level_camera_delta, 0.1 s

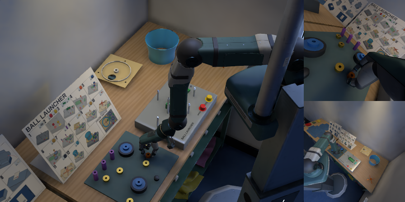R -12 1384 955, -3 99 -15, -98 0 22, 8, tips 15 29 124, 16 59 125, 7 44 72. Base. Camera 2249, 0 74 68, 100 0 0

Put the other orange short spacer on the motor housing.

R501479502500500500492t501512497i501489497m500500497
